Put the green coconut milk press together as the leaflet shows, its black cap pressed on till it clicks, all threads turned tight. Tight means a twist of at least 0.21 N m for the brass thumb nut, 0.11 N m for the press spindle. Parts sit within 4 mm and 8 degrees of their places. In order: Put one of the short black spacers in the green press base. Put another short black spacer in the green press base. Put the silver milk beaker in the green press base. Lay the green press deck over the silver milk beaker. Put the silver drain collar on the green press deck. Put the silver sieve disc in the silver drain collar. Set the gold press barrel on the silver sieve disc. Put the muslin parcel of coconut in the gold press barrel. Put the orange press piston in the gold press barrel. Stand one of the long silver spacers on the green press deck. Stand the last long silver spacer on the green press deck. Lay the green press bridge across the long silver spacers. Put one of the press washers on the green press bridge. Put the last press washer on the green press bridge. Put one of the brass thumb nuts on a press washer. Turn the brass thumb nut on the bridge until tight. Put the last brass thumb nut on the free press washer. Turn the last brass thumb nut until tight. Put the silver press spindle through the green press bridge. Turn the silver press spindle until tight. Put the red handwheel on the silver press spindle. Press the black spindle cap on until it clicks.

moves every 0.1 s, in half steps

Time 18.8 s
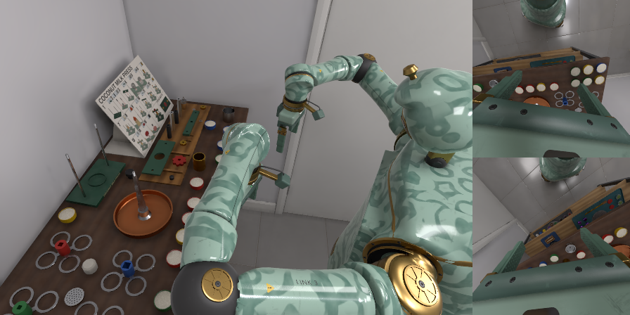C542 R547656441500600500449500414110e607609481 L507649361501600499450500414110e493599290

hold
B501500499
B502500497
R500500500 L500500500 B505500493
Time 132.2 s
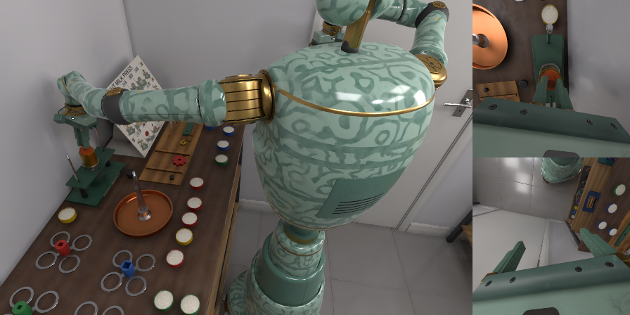C542 R586627516500600500404500474110e656573497 L374677451492598483410500545016e431609413

hold
hold
hold
L500508500
L500518500
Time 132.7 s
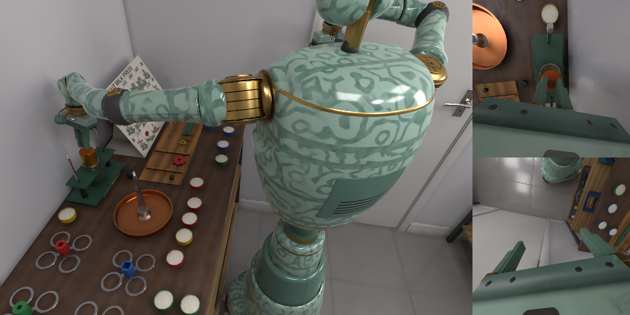C542 R586627516500600500404500474110e656573497 L374677451492598483410500545016e431609413

L500520500
L500514500
L501506498
hold
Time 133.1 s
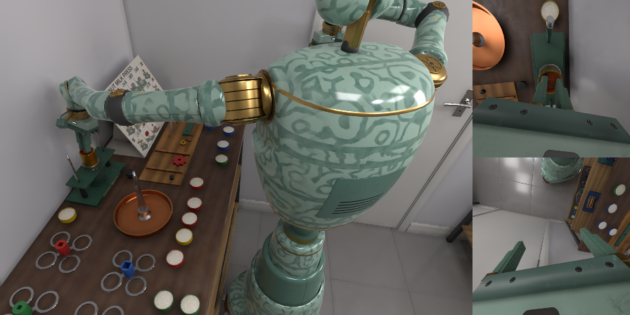C542 R586627516500600500404500474110e656573497 L374681451492598483410500545016e432611414

hold
hold
R490498493 L500498500500500500513
R478498486
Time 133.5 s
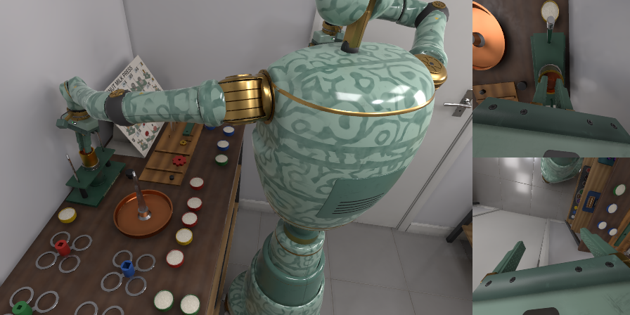C542 R586627516500600500404500474110e655573497 L374681451492598483410500545016e432611414

R460496477 L503490500
R443494466 L510480497
R426492455 L528474496
R412490447 L551472496
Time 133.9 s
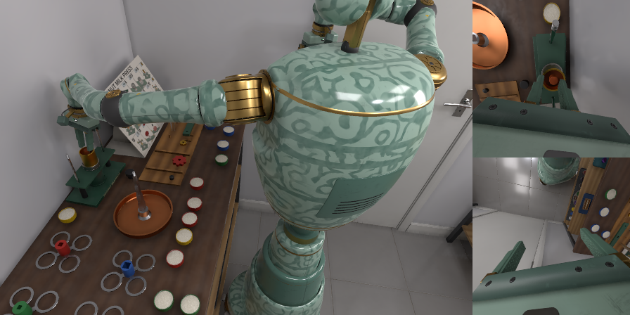C542 R576626511500600500404500474110e645571501 L376678451492598483410500545029e430609409

R406490445 L577478491
R404490444 L599488490
R404490444 L611494490
R404488444 L614498490
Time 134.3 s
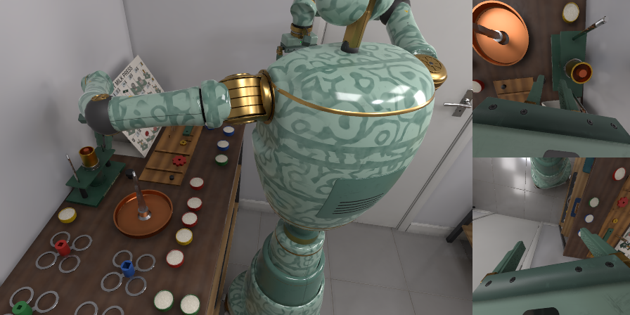C542 R553623498501600500404501474110e625569504 L396675449491598483411499545029e428602394

R404490444 L616500491
R404490444 L613502491
R404490444e399500480 L603500491
R404488444500500500500e398500472 L590500491
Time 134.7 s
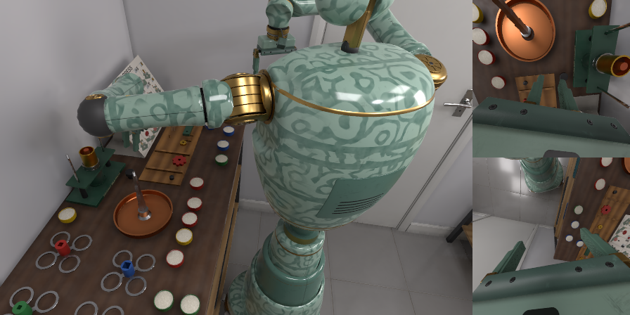C542 R532621486501600500404501474110e603568501 L419675447491598483411499545029e428599388

R403490445 L568500494500500497500
R406490448 L544500496
R419492455 L521500499
R434492462
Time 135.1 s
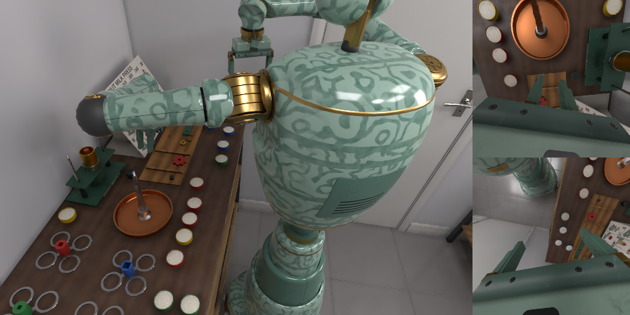C542 R515620476502600500404501474110e582567492 L429675446491598483411500545029e428598387

R452494473
R469496484
R486498492
hold
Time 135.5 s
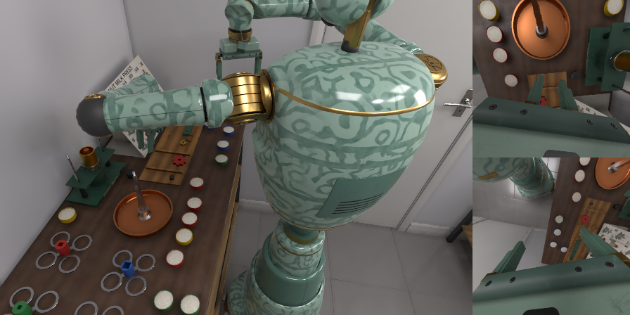C542 R505619471501600500404501474110e575566487 L429675446492598483411500545029e428598387

hold
hold
hold
hold
B502499500
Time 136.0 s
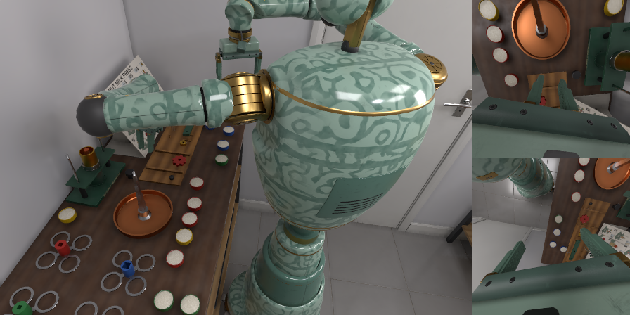C542 R505619470501600500404501474110e575566487 L429675447492598483411500545029e428598387

B505498500
B509496500
B512495500
L502500501 B516494500
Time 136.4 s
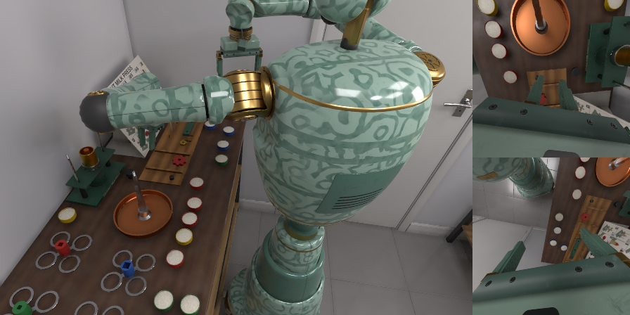C542 R506619474501600500404501474110e576566491 L429675450492598483411500545029e429598391

B519492500
B521491500
B524490500
B527489500
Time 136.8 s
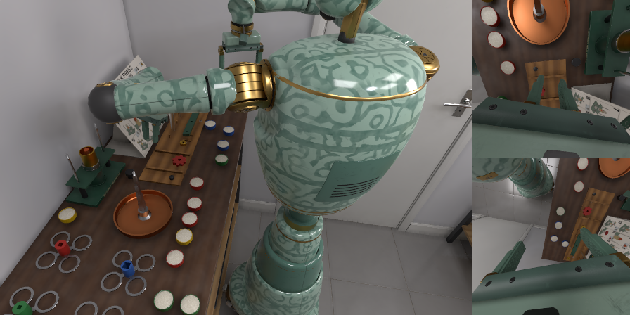C542 R507619485501600500404501474110e577566500 L431675461492598483411500545029e430598400

B528488500
B529488500
B531487500
B532487500
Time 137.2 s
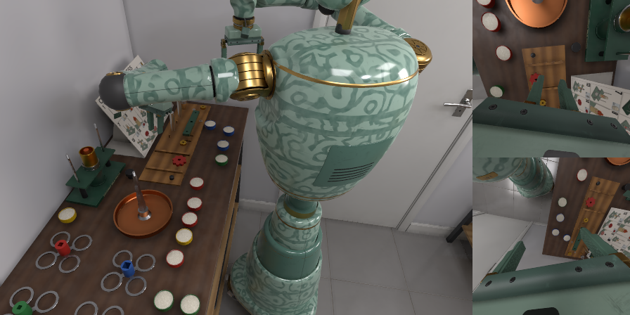C542 R509619499501600500404501474110e579566514 L432675475492598483411500545029e431598414

B531487499
B531487499
B531487500
B530488500
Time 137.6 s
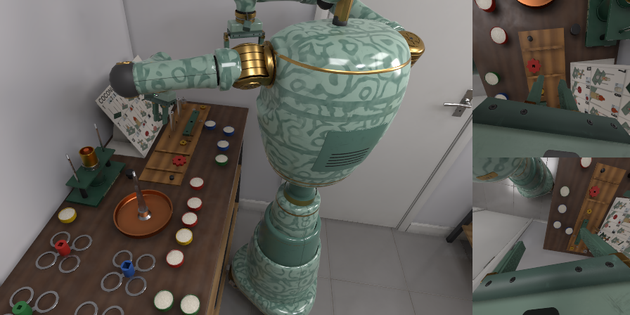C542 R510619512501600500403501474110e581566528 L434675488492598483411500545029e433598428

B528489500
B526489500
B524490500
B521491500
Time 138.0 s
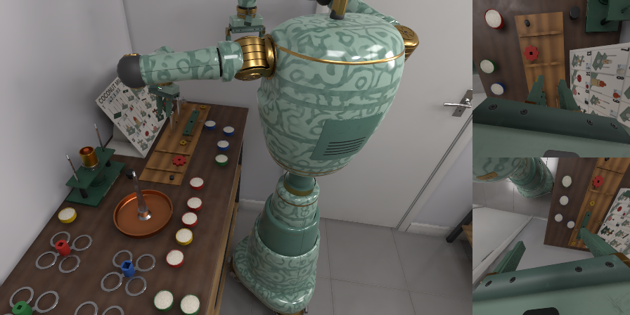C542 R512619524501600500403501474110e582566541 L435675500492598483411500545029e434598441

B518493500
B515494500
B512495500
B508496500
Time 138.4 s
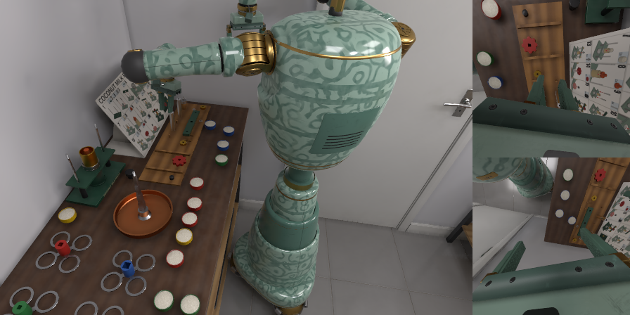C542 R513619532501600500403501474110e583566548 L436675508492598483411500545029e435598448

B504498500
hold
hold
hold
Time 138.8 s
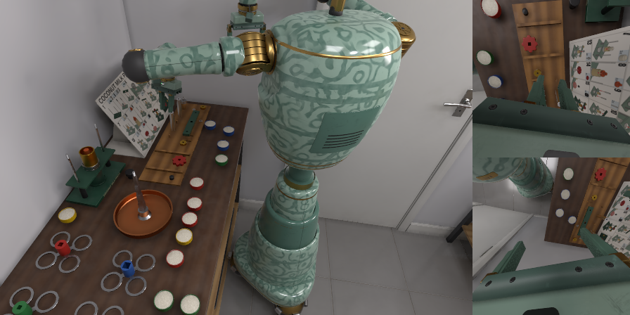C542 R513619532501600500403501474110e583566549 L436675508492598483411500545029e435598449

hold
hold
R503502500 L500502500
R501512498e501498496 L501512498e500514500
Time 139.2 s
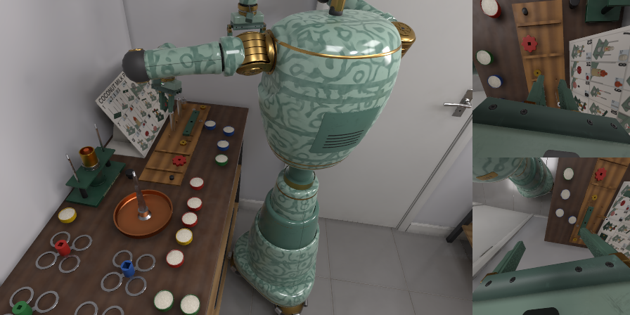C542 R513619532501600500403501474110e583566549 L436675508492598483411500545029e435598449

R500528500e501504496 L501528498e500530500
R500542500e500516497 L501542498e500540500
R500548500e500524500 L500548500e500542503
R500542500e500528500 L502542501e499540502
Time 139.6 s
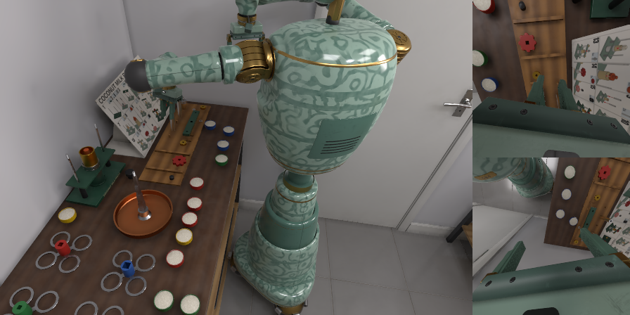C542 R513627532501600500403501474110e583569548 L436683508492598483411501545029e435606449

R502540501e499530502 L500538500500500500500e499540502
R501540498e499532502 L500538500e499538502
R500538500e499532502 L501540498e499538502
R501540498e498534503 L501542498e499540502
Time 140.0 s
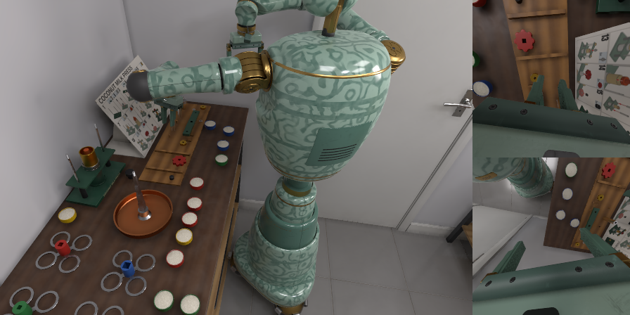C542 R513637532500600500403500474110e583576549 L436693508492598483411501545029e435614450

R503540500e499534504 L500538500e499536502
R503540500e499532504 L500538500e498536503
R500540500e498534503 L502540501e499538502
R500536500e498530503 L501538498e499534502
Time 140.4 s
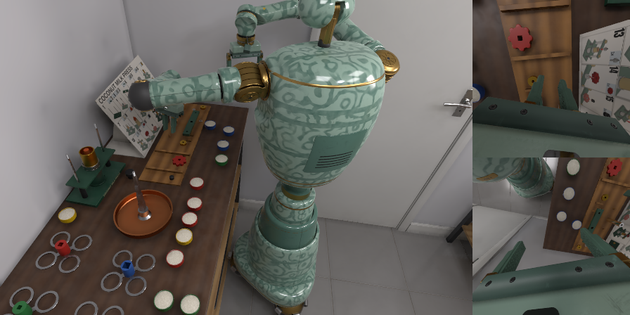C542 R513646533500600500403500474110e583583550 L436702508492598483411501545029e435622450

R501524498e498522499 L501524498e498524499
R502510497e500508497 Le498512499
hold
hold
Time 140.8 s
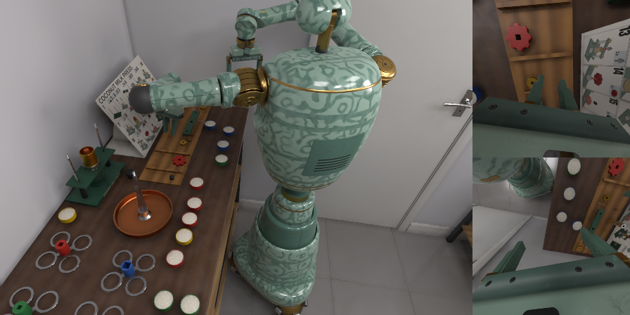C542 R513648532500600500403500474110e583586549 L436704508492598483411500545029e434625450

L500502500
L500502500
L499500502
L500494510500498500500
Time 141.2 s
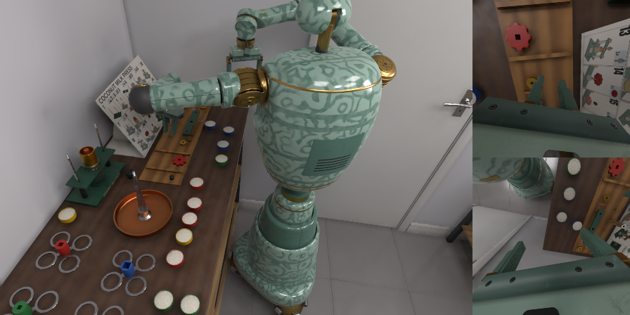C542 R513648532500600500403500474110e583586550 L436704509492598483411501545029e434626450

L500486523500494500500
L499478540499488502500
L497470556499484502503
L495462575499480502500
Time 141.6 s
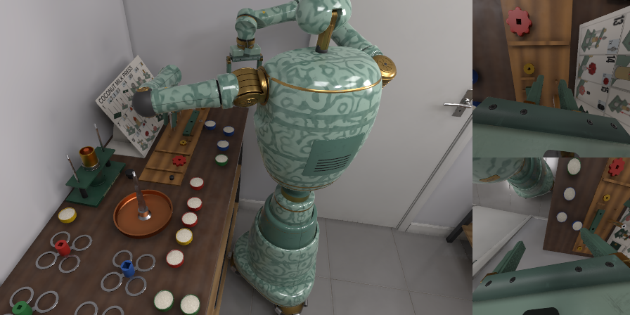C542 R513648532500600500403500474110e583586550 L436700516493598482407500538030e434632456

L495456585497478500504
L495458579497480500500
L497464566499482502500
L497474546499488502500
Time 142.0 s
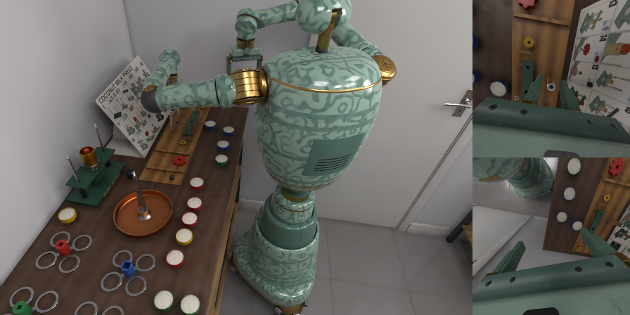C542 R513648532500600500403500474110e583586550 L435690534496598479403501522034e436639472

L500482530499492502500
L499492514
hold
hold
L501498498
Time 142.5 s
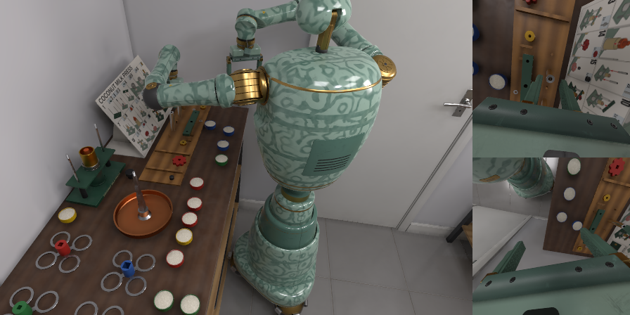C542 R513648532500600500403500474110e583586550 L434689537496598479402500520034e437639477

hold
hold
L501506498
L501514498
L501524498
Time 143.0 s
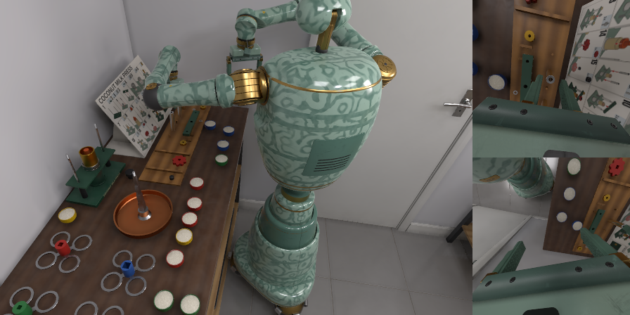C542 R513648532500600500403500474110e583586550 L434690537496598479402500520034e437640477

L501534498
L500540500
L500540500
L501534498
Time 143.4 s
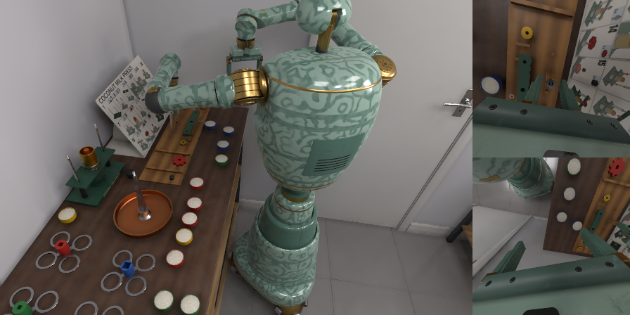C542 R513648532500600500403500474110e583586550 L434698537496598478402500520034e438643477

L501526498
L501514498
L502506501
hold
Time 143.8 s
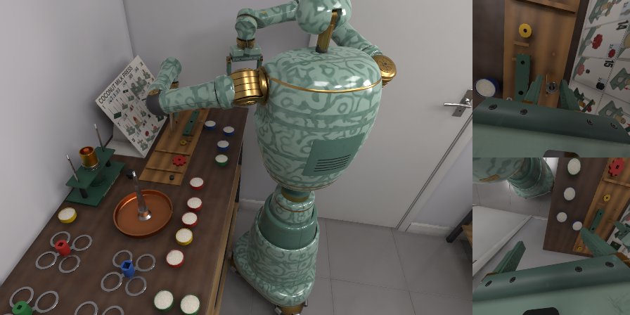C542 R513648532500600500403500474110e583586550 L434702537496598479402500520034e439645477

hold
L501498498500500500466
hold
hold
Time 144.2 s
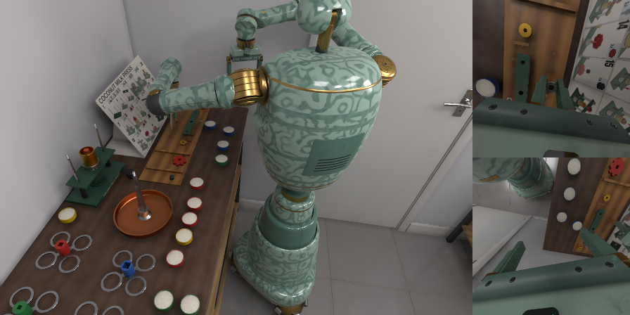C542 R513648532500600500403500474110e583586550 L435702537496598479402500520020e439645477

hold
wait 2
L500486500
L498470499
L498448496
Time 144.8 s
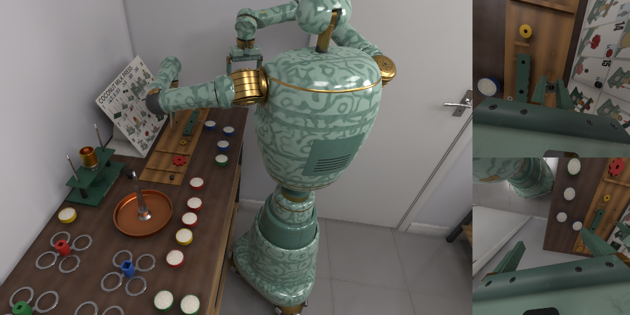C542 R513648532500600500403500474110e583586550 L434701537496598479402500520019e438644476

L497430490
L489420479
L477420462
L464432442
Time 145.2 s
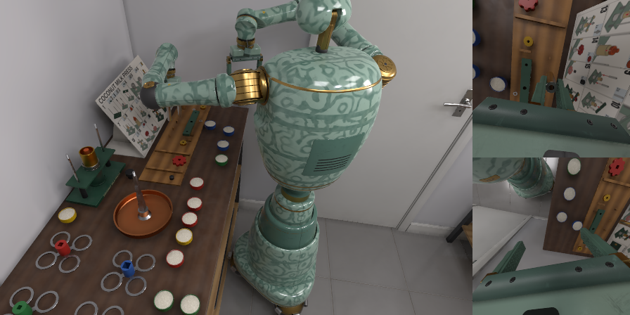C542 R513648532500600500403500474110e583586550 L432684533496598479402500520019e435635472

L456446426
L449454415
L446460410
L444462409500500500500
